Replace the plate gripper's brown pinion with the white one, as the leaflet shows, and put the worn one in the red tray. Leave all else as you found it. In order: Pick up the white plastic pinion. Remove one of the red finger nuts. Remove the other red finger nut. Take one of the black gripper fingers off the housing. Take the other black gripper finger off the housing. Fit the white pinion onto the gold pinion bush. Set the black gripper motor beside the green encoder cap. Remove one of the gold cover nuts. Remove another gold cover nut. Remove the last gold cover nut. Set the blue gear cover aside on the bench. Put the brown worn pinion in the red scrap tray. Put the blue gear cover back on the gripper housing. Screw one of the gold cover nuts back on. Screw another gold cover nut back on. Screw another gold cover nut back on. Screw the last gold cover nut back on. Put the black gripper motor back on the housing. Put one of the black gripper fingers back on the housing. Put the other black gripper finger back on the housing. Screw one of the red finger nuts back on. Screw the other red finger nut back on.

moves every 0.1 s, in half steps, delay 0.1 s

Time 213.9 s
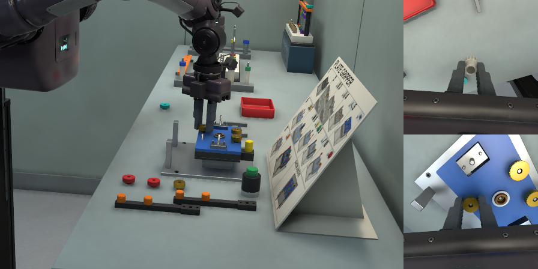C518 R508611600500600500586500449024e464516544 L509586683500600500452500412017e451508729

R496500498500392500500e493474519
R498500498500390500500
R498500498500390500500
R498498498500392500500e490476523
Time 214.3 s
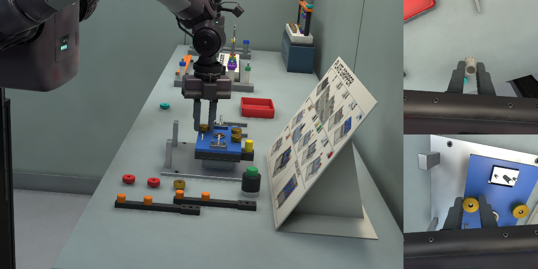C518 R508611600500600500595500530024e462510548 L509586683500600500452500412017e451508729

R498498498500392500500
R498498498500392500500
R498498498500392500500e499492512
R498498498500390500500e504502502
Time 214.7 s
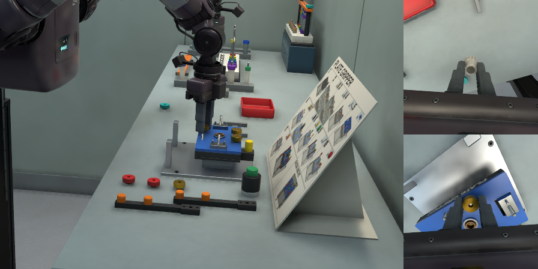C518 R508611600500600500542500591024e459505552 L509586683500600500452500412017e451508729

R498498498500390500500e504506498
R498498498500392500500
R498498498500392500500e500500506
R498498498500392498500e504508496
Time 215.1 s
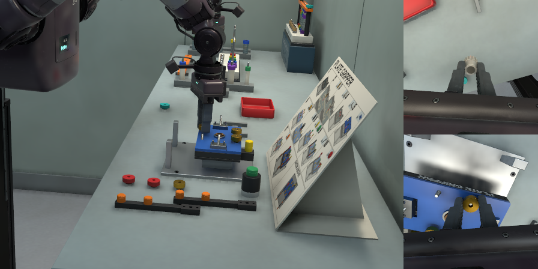C518 R508611600500600500461500592024e459504552 L509586683500600500452500412017e452508729

R498498498502392500500e504508496
R498498498500390500500e502500506
R498498498500390498500e502500504
R498498498500392500500e502502500
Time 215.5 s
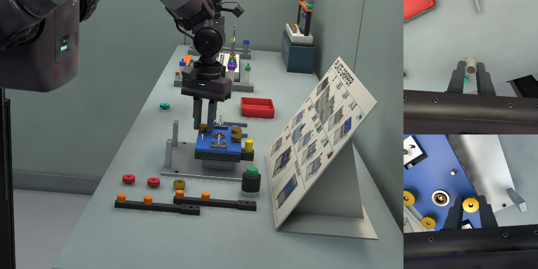C518 R508611600500600500406500533024e459504552 L509586683500600500452500412017e451508729

R498498498500392500500e502502502
R498498498500390500500e502502502
R498498498500390500500
R498498498502398500500
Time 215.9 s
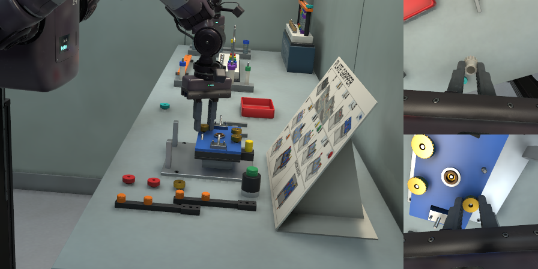C518 R508610600500600500412500452024e459504552 L509586683500600500452500412017e451508729

R496498498500438500500
R496498498500478500500
hold
hold
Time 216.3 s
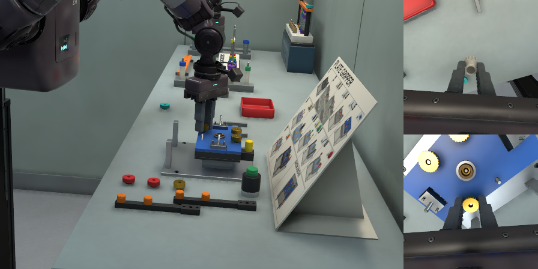C518 R508610600500600500437500422024e458502554 L509586683500600500452500412017e451508729

R496498498500502500514
R496498498500502500510
hold
hold
hold
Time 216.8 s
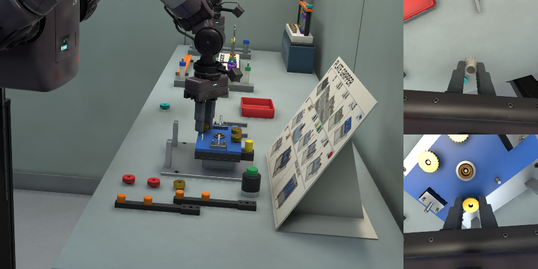C518 R508610600500600500436500423024e458502554 L509586683500600500452500412017e451508729

hold
R500500500500506498500
R500500500500546500500
R498498498500588500500
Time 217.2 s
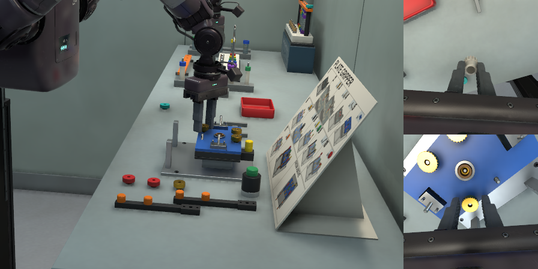C518 R508610600500600500435500424034e458502554 L509586683500600500452500412017e451508729

R496498498500606500500
R496500498500608500500
R496500500500608500500
R498498500500608500500
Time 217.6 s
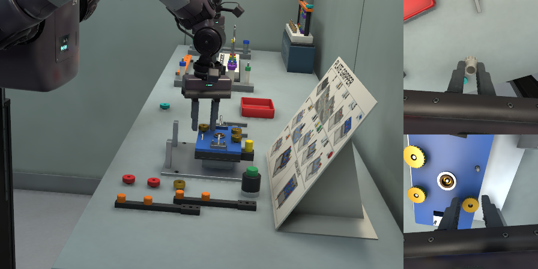C518 R508610600500600500401500488034e461507549 L509586683500600500452500412017e451508729

R498498498500608500500
R498500498500608500500e511526489
R498500498500608500500
R496498500500610500500
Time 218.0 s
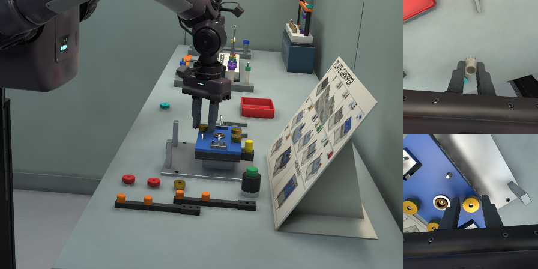C518 R508610600500600500424499566034e463513545 L509586683500600500452500412017e451508729

R496498500500610500500
R498500500500608500500e506512502
R498500500500608500500e504504506
R496498498498608500500e502502504
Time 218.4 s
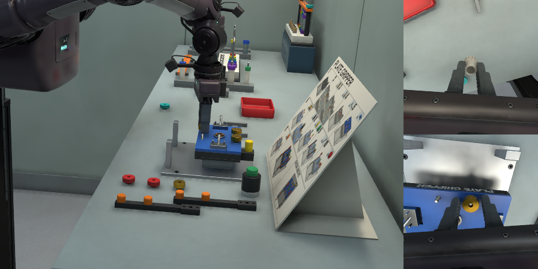C518 R508611600500600501498499600034e465518543 L509586683500600500452500412017e451508729

R496498498500608500500e502502504
R498498498500608500500e502498506
R498498498500610500500e504504504
R498500500500608500500e502500504
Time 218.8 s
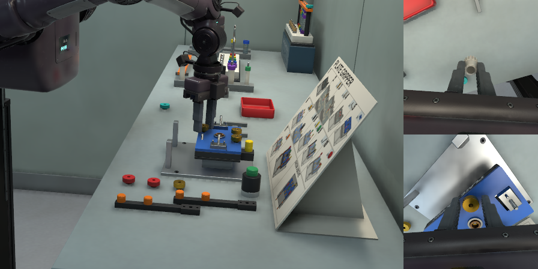C518 R508610600500600500573500569034e464518543 L509586683500600500452500412017e451508729

R496500498500608500500
R496498498500610500500e502502504
R498500498500610500500e500496504
R498498500500608500500e501496508
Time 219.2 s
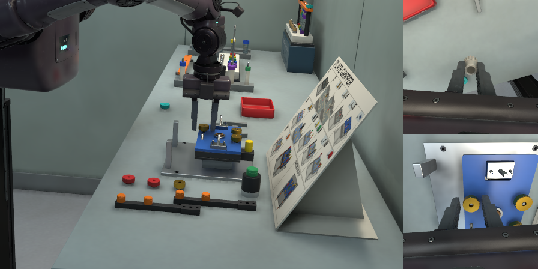C518 R508611600500600500600500492034e465519543 L509586683500600500452500412017e451508729

R496498500500608500500e504504504
R498498498500608500500e502502504
R498500498500608500500
R498500498500602500500e504512498
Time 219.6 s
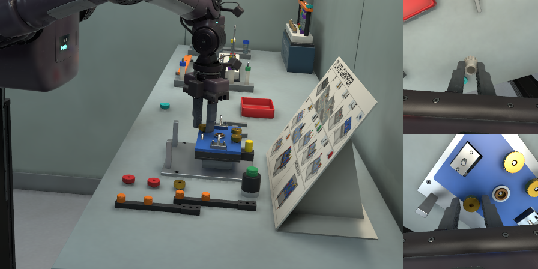C518 R508610600500600500561500421034e465518543 L509586683500600500452500412017e451508729

R498498498502564500500
hold
R496498498500502500500
R496500498
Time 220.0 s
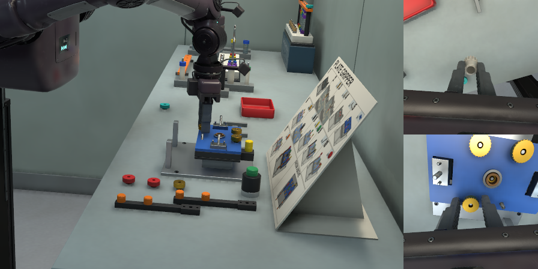C518 R508610600500600500517500401034e465520543 L509586683500600500452500412017e451508729

R498500498500500500467
hold
hold
R496498500
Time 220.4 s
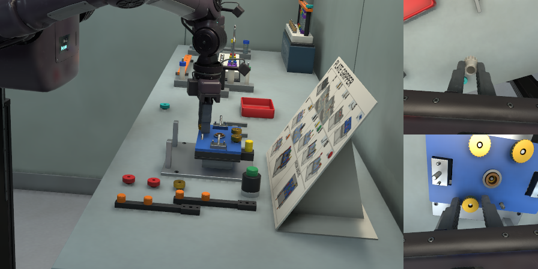C518 R508611600500600500517500401034e465520543 L509586683500600500452500412017e451508729

hold
hold
R498498498500492500500
R498498498500454500500e499488512
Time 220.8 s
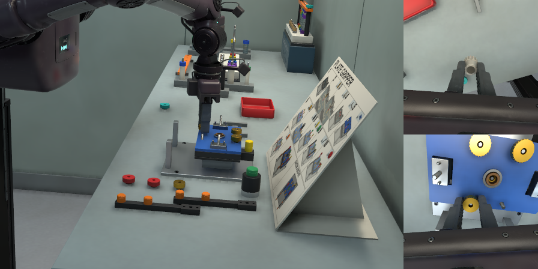C518 R508610600500600500517500402023e465520543 L509586683500600500452500412017e451508729

R498500498500412500500
R498500498500394500500e493474516
R498500498500392500500
R498500498500392500500
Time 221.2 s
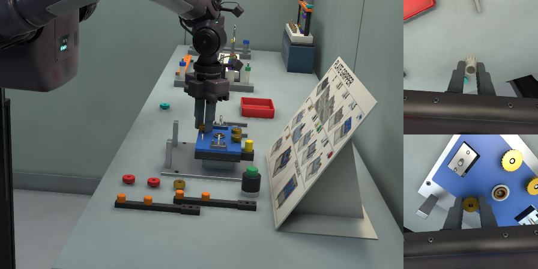C518 R508610600500600500574500432023e464515545 L509586683500600500452500412017e451508729

R498500498500392500500e493474517
R498500498500390500500
R498500498500390500500
R498500498502392500500e488474521
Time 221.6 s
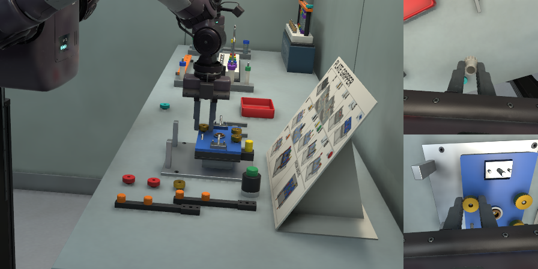C518 R508610600500600500600500509023e462510548 L509586683500600500452500412017e452508729

R498500498502392500500
R498498498500392498500e495488516
R498498498500392498500e502500504
R498498498500390500500e504504502
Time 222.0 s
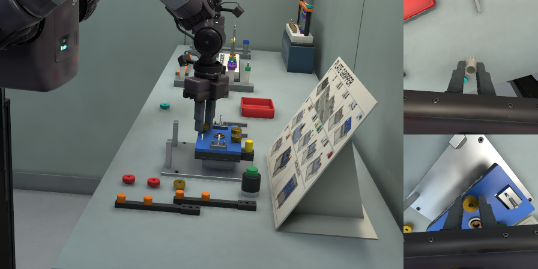C518 R508610600500600500560500580023e459505552 L509586683500600500452500412017e452508729

R498498498500390498500e502502502
R498498498500392498500e502502502
R498498498500392500500e502502504
R498498498500390500500e502502504
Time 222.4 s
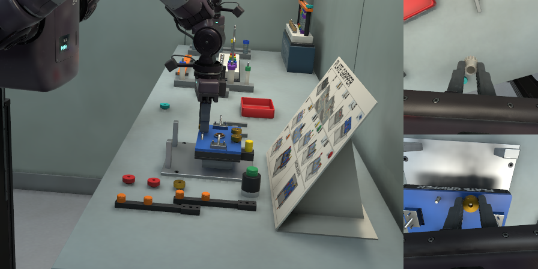C518 R508610600500600500481500598023e459505552 L509586683500600500452500412017e452508729

R498498498500392500500e504504500
R498498498502392500500
R498498498502390500500e500498506
R498498498500390500500e504506500
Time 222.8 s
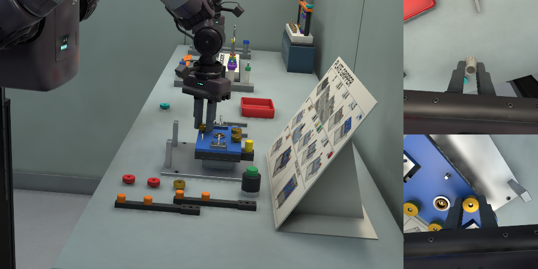C518 R508610600500600500415500552023e459504552 L509586683500600500452500412017e452508729

R498496498500392500500e504508498
R498494498500392500500e500500504
R498494498500392500500e500498506
R498492498500390500500
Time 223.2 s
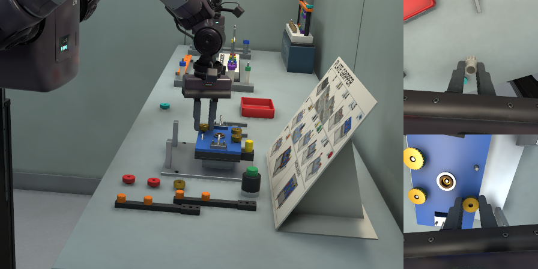C518 R508610600500600500404500472023e459504552 L509586683500600500452500412017e451508729

R496492498500398500500
R496494500500436500500
R498494500
hold
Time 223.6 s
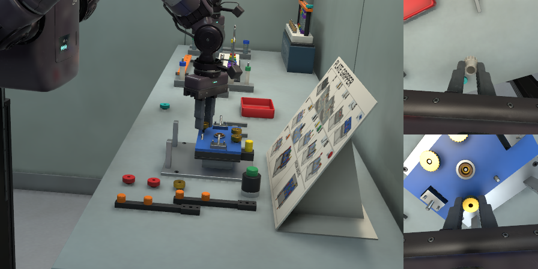C518 R508609600500600500437500423023e457501555 L509586683500600500452500412017e451508729

hold
hold
R496486498500528500500
R496472496500556500500
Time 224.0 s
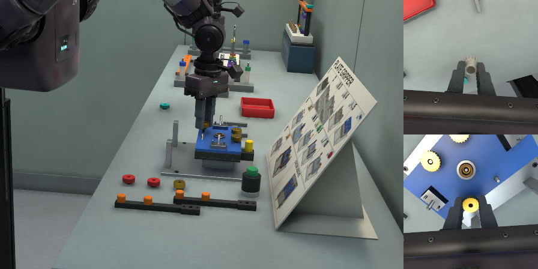C518 R508608600500600500434500425023e457501555 L509586683500600500452500412017e452508729

R497466482500576500500
R499466462500588500500
R499476436500594500500
R500488414500596500500
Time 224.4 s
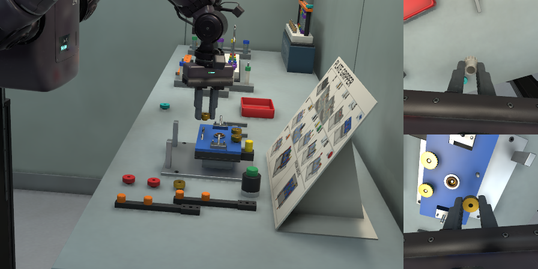C518 R509601594500600500403500476023e456501548 L509586683500600500452500412017e451508729

R499496402500596500500
R500504400500594500500
R500512400498594500500
R499520402498594500500
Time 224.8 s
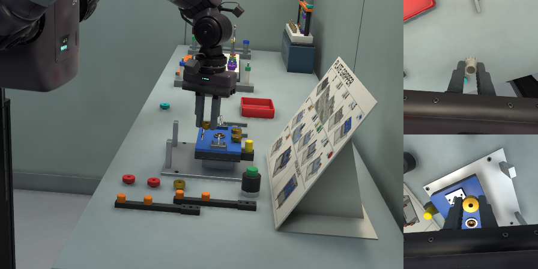C518 R509602573500600501412499548023e452505532 L509586683500600500452500412017e451508729

R501534408500594500500
R500548416500594500500
R499564432498594500500
R500572450498594500500e508566469
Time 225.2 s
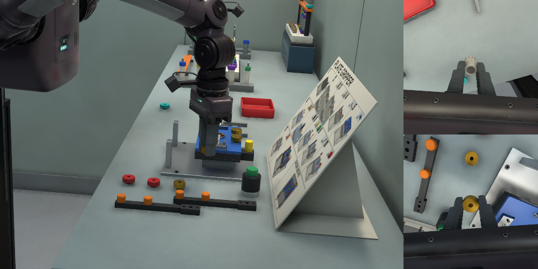C518 R510611553500600501466499594023e449514519 L509586683500600500452500412017e451508729

R498568472500596500500e512564479
R499558488500590500500e513550491
R498542498498556498500
R498526502498522498500
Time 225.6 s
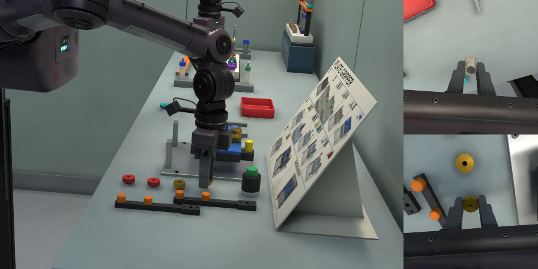C518 R510625548499600500532500595023e450526514 L509586682500600500452500412017e451508729

R496512502
hold
R498498500
hold
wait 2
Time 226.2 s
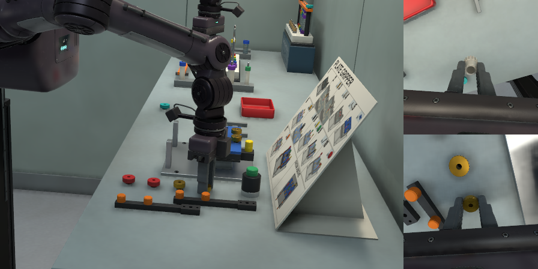C518 R510628548500600500537500593023e451529514 L509586683500600500452500412017e451508729

hold
R498498502
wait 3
R498498500500500500514
R498498500500500500513
hold
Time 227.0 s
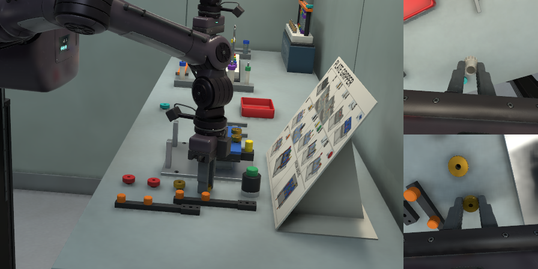C518 R510628548500600500537500593023e451529514 L509586683500600500452500412017e451508729

hold
hold
hold
R498484500500516500500
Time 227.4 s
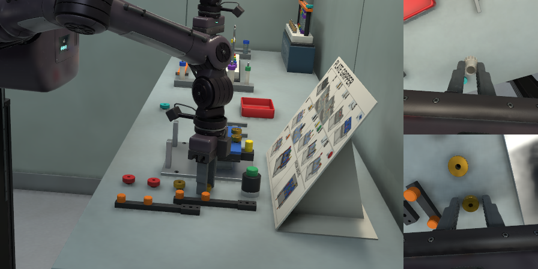C518 R510628548500600500537500593036e451528514 L509586683500600500452500412017e451508729

R498458500500544500500
R500432506500570500500
R503414518500590500500e499464514
R513412539500602500500e509442537
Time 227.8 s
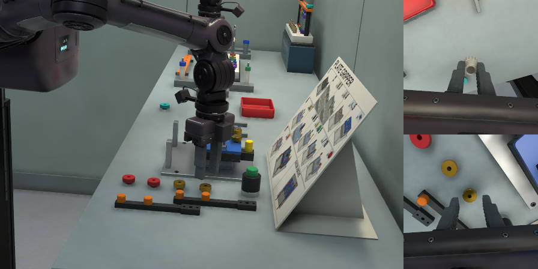C518 R511617549500600500570500571036e449527513 L509586682500600500452500412017e451508729

R521426562500604500500e524442558
R528446580500604500500e537460569
R531466591500604500500e544478578
R533484597500604500500e546488584
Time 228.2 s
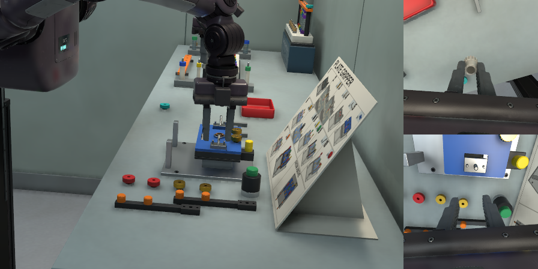C518 R516602564500600500600500500036e453515524 L509586683500600500452500412017e451508729

R533494599500606500500e548500588
R533500597502606500500e545510590
R533508597502604500500e539516591
R528516584500604500500e536526585
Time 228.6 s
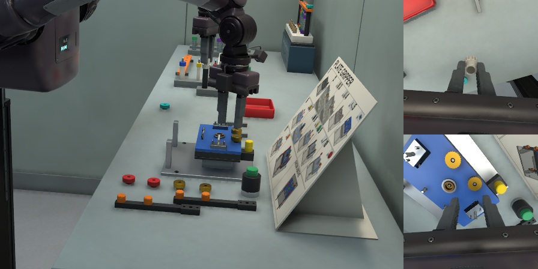C518 R524602586500600500569500428036e462514542 L509586683500600500452500412017e451508729

R521530566500604500500e529532568
R513538539500590498500e521536542
R503538512500566498500e513534513
R498528498502538498500
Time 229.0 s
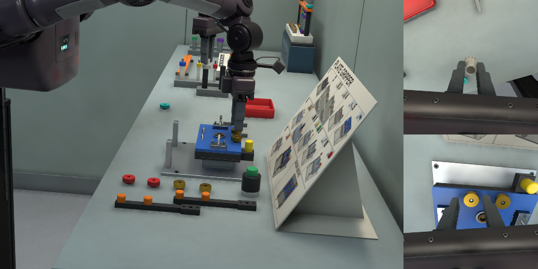C518 R528609599500600500505500400036e468520557 L509586683500600500452500412017e451508729

R496512496502514500500
R496500498500504500500
hold
hold
